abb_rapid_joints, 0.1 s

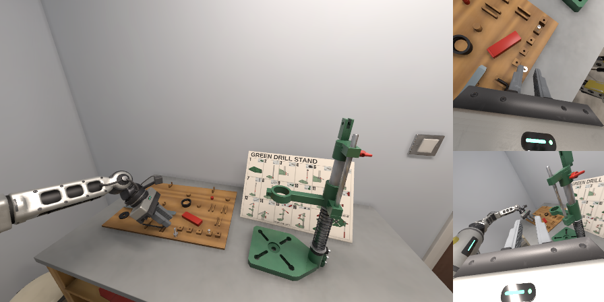R joints 92 93 -86 122 -4 45 -64, 372 -199 378, 29 96 -2, 92 -28 -29, 27. L joints 42 83 -55 92 -62 58 -63, 438 393 91, 31 -51 -80, -85 -53 1, 22. Torso joints 417. Base. Head 22 20. Camera 126 35 511, 87 36 -34, 38 -92 0
T_ROB_R: MoveAbsJ [92.3,93.4,-85.5,122.4,-3.9,44.5,-63.9], vmax, fine, tool0;
T_ROB_R: g_MoveTo 26.9;
T_ROB_L: MoveAbsJ [42.3,83.4,-54.9,91.8,-62.0,57.9,-63.5], vmax, fine, tool0;
T_ROB_L: g_MoveTo 22.0;
Set_torso [417.1];
Set_base [0.0,0.0,0.0];
Set_head [22.4,20.1];

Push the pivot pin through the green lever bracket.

T_ROB_L: MoveAbsJ [42.1,83.5,-55.1,91.9,-63.4,57.1,-62.8], vmax, fine, tool0;
